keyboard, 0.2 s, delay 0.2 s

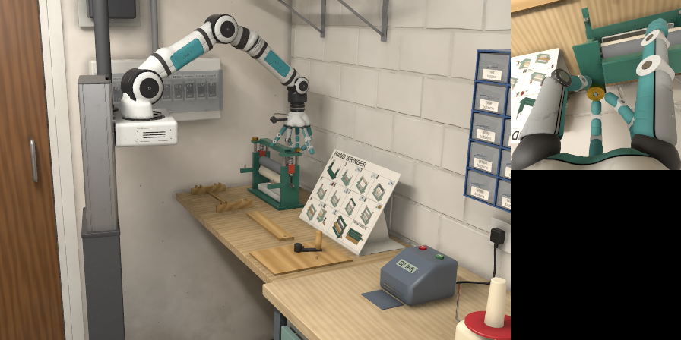R 170 507 2363, 1 100 0, 66 -1 76, 33, tips 0 -24 145, 100 -33 140, 12 21 145, -14 21 145, -98 -32 141. Base. Camera 1598, 0 25 97, 100 -1 0

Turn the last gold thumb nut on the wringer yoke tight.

> s1 q18 x3 thumb 0 2 -1 ring 1 -2 0
